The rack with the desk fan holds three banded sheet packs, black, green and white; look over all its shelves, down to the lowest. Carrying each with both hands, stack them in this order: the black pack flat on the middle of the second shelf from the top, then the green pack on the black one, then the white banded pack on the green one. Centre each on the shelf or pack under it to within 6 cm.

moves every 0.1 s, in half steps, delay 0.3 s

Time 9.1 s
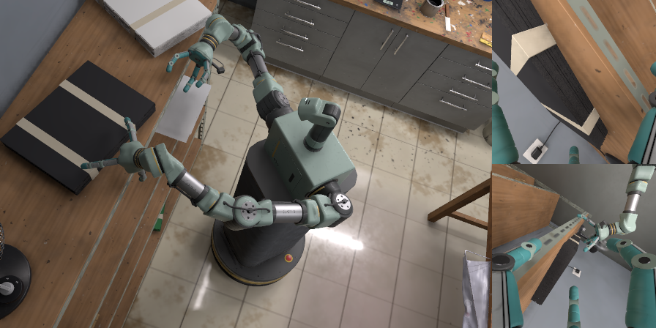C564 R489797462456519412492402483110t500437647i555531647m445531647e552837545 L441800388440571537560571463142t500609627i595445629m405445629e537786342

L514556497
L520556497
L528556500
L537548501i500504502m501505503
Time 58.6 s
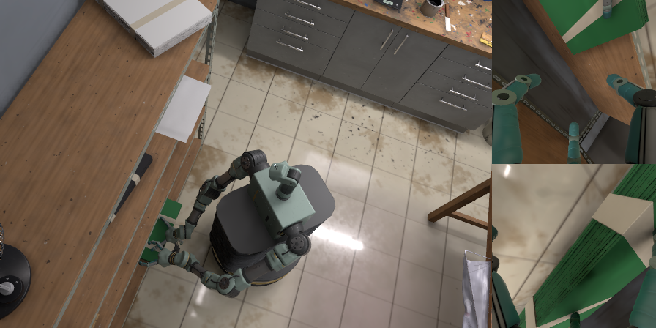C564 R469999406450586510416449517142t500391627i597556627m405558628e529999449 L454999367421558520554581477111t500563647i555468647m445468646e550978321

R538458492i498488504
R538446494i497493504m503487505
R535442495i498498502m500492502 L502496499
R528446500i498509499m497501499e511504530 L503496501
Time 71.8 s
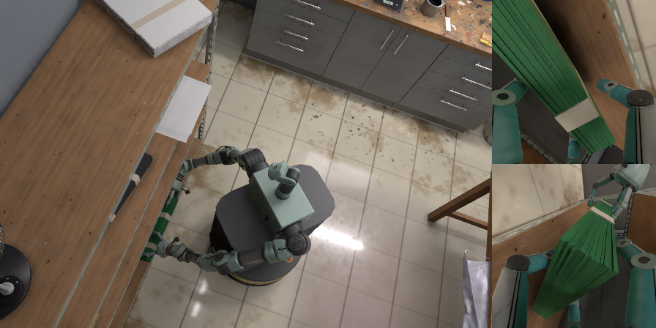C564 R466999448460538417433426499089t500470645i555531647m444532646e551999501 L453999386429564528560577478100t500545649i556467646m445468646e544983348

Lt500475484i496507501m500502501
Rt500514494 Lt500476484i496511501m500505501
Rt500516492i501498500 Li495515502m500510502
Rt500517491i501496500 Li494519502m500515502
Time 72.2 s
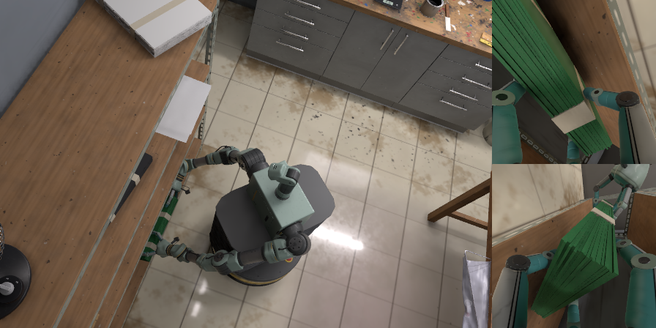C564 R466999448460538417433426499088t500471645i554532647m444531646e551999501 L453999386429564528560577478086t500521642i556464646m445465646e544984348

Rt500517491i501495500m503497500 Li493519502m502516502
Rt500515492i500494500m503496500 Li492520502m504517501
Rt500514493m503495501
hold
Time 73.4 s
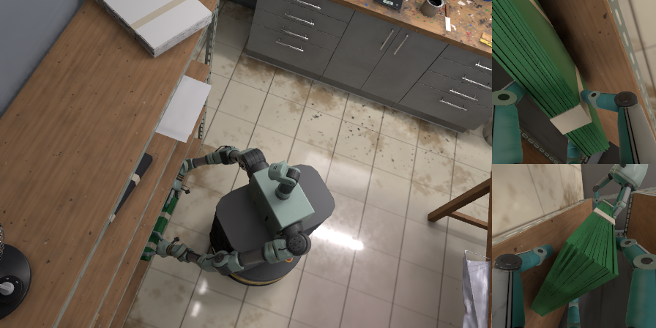C564 R466999448460538417433426499114t500450646i561537646m436536646e550999501 L453999386428563529559577478083t500519640i555465647m445466647e545984348

hold
hold
hold
hold
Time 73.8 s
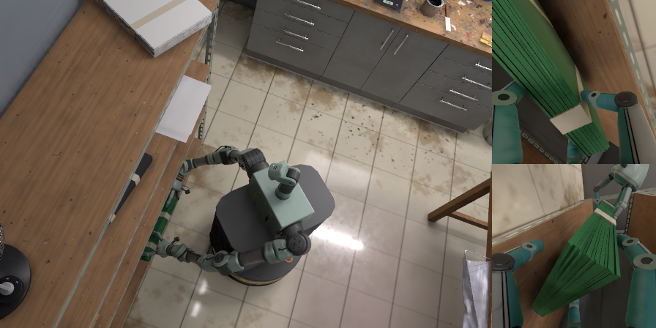C564 R467999448460538417433426499123t500441646i565538647m435538647e550999501 L453999386428563529559577478083t500519640i555466647m445466647e545984348

R490500497497500503500
R481504494496498506500
R470512490494498507500
R467518487494498507500
R471522485
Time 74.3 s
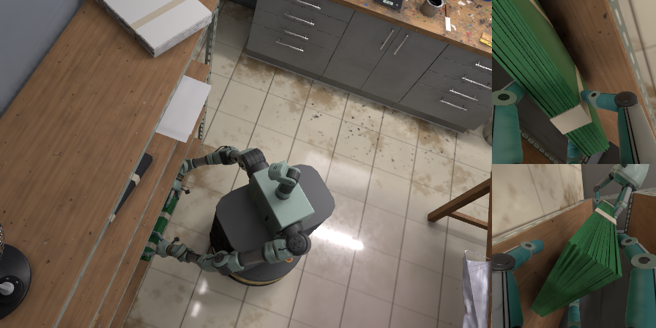C564 R465999448460537416434425499123t500441646i565537647m435537647e549999499 L453999386428563529559577478083t500519640i555466647m445466647e545984348

R478520487
hold
R494504496
hold
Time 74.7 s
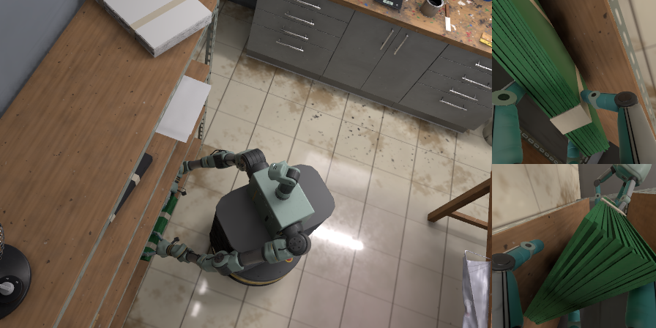C564 R460999446459533415436423501123t500441646i565537647m435537647e540999493 L453999386428563529559577478083t500519640i555466647m445466647e545984348

hold
hold
Rt500507500i495497500m505497500
Rt500524500
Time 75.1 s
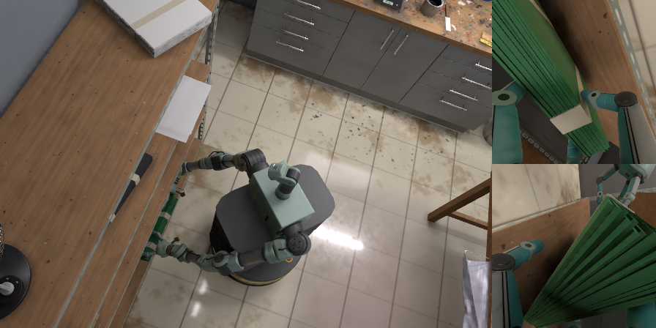C564 R460999445459533415436423501123t500441646i565537647m435537647e539999491 L453999386428563529559577478083t500519640i555466647m445466647e545984348

Rt500515503i495497500m505497500
Rt500520500i501501500m505497500
Rt500527491m505497500
Rt500529489i494496500
Rt500527486i494496500
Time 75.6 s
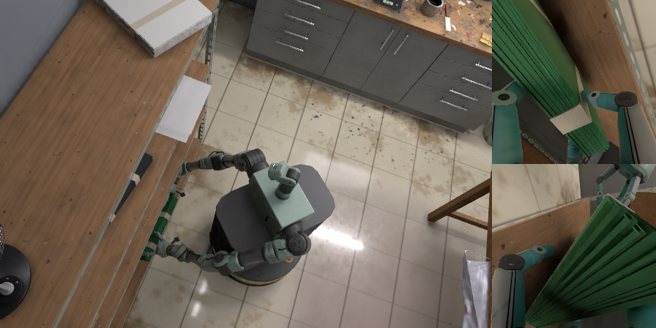C564 R460999445459533415436423501103t500460648i561535647m441534647e539999491 L453999386428563529559577478083t500519640i555466647m445466647e545984348

Rt500524483
Rt500523484i492492501m502498500
Ri491488501m502495499
Rm503492500
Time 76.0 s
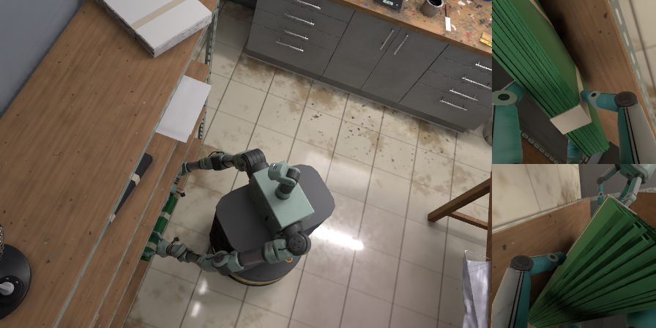C564 R460999445459533415436423501088t500481641i561538646m444534647e539999491 L453999386428563529559577478083t500519640i555466647m445467647e545984348

Rm504489500
Ri492489502m504487501
hold
R501490502501500502500 L504496499
R503476501501500504500 L506480498498500501500
R506458498501500508500 L509464495500502504500
R517446487502500512500 L521452483501502508500
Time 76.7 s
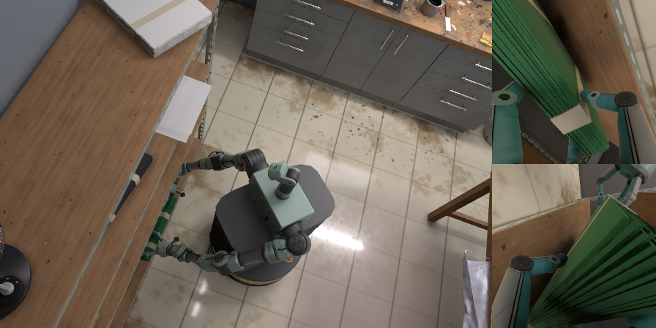C564 R460999445460533415436423501087t500481640i560538645m444533646e539999491 L453999386428563529560577478082t500519640i555466647m445468647e545984348

R527440475502500516500e569512523 L535448469501500513500e514476407
R540446459503500518500 L551454455502500516500e530490394
R549454449503500520500 L560462445503498518500e549504392
R553460443503500520500 L566472438503498518500
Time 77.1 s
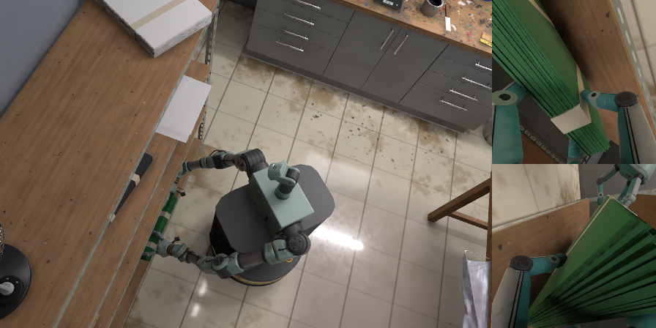C564 R461999444460533415438422499087t500480640i559538645m444531646e545999496 L454999385427561529558579479082t500519640i554466647m444469647e545981338

R555468443503500520500 L566478438502498516500
R549474449503500518500 L560482443501498515500
R540480459502500516500 L549486454501498513500
R524484474 L531490469
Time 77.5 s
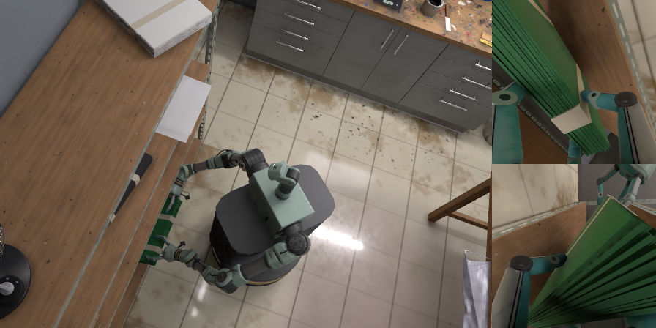C564 R468999436458532415444417497087t500480640i559538646m444531646e557999497 L463999376421554529551584481082t500519640i554466647m444469647e553982321

L517492483
hold
hold
hold
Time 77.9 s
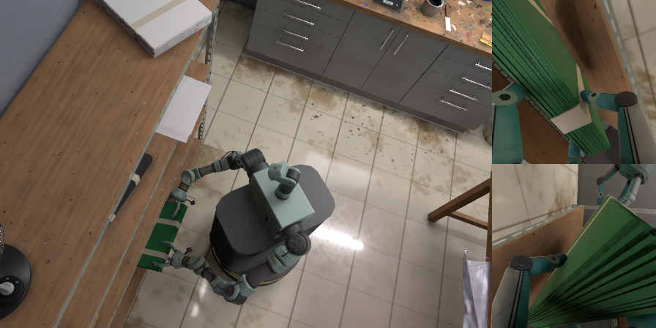C564 R474999430457531415449414495087t500480640i559538646m444530646e562999496 L470999370418549529546587483082t500519640i554466647m444469647e560985314

hold
R513490489501500508500 L515496484500500504500
R524488474502500510500 L531494469501500508500
R541482457501498515500 L550492451502498510500e559518454
R551478444503498518500 L563488440501498515500e577520443
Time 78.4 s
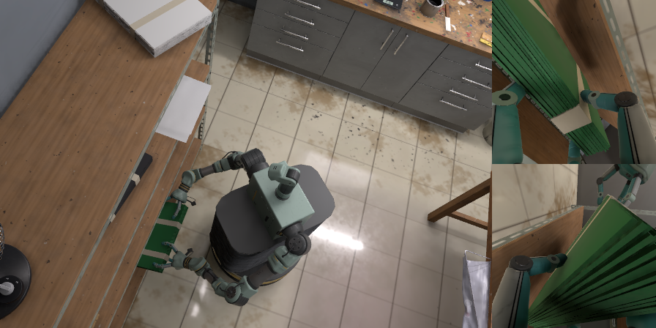C564 R474999429457531415449414495087t500480640i559538646m444530646e562999496 L471999369418549529546587484082t500519640i554466647m444469647e561986313

R559472435503498520500 L574484431502496516500e590520438
R561466430504496522500 L580478425503494518500e602518438
R561460425501494521500 L583472421503494518500e607512438
R559454424501494521500 L583464421501492519500e608504440
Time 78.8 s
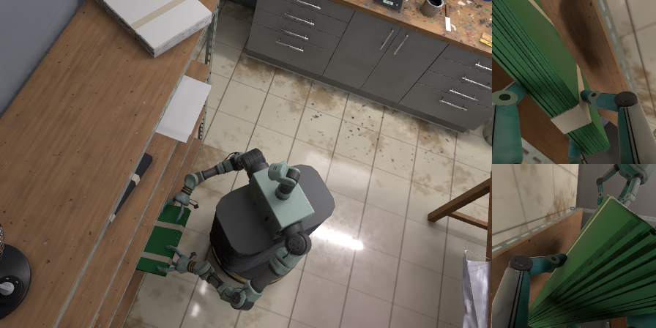C564 R480999422457530415454411492087t500480640i559538646m444530646e569999494 L478999362415544529542590486082t500519640i554466647m444469647e572989305

R559448424501492521500 L583458421500492517500e606496442
R556440423501490521500 L583450421500490517500e605488445
R554434424500490522500 L583442421500488517500e602478446
R550428423499488520500 L584436423500488517500
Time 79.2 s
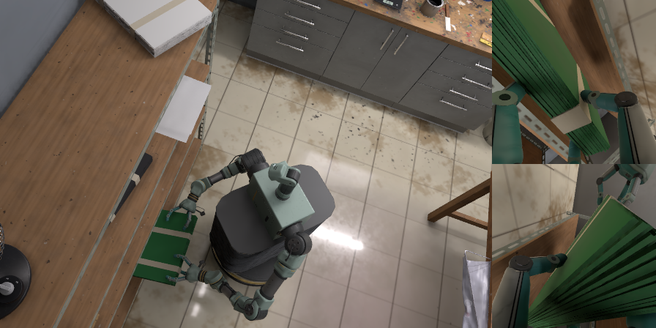C564 R490999410457528414462408489087t500480640i559538646m444530646e575999492 L490999350410535527534594489082t500519640i554466647m444469647e589990295

R546422425498488518500 L581430426497486516500
R541416427498486518500 L578424430497486514500
R537412428498486518500 L577418432497484514500e589454458
R535410429497484516500 L575414433496484512500
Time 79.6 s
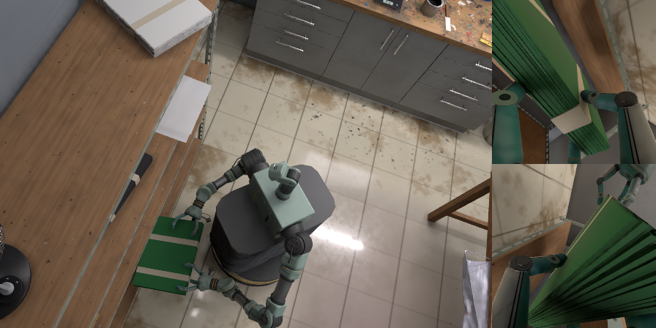C564 R498999398461525411471405486086t500480640i559538646m444530646e577999490 L503999338406528521527596492082t500519640i554466647m444469647e604987287

R531408428497484516500 L574412436496482512500
R531406428497484516500 L570412437496482512500
R528408434497484516500 L568416442496484512500
R526414439497486514500 L563422446498484511500
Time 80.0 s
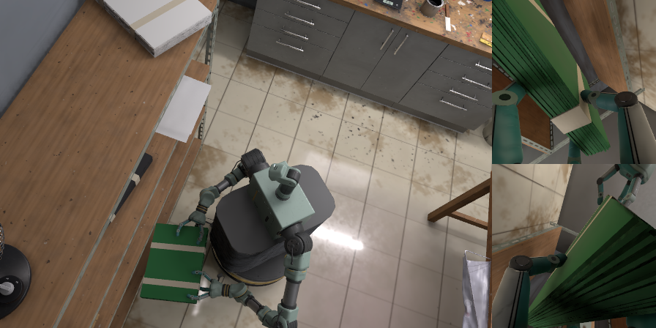C564 R504999386467523408478404484087t500480640i559538646m444530646e576999486 L515999327403522512521598494082t500519640i554466647m444469647e618979280

R521428449496488512500 L552436457497488510500
R516444462497492510500 L538450466498490507500
R509462477497494510500 L524468480
hold
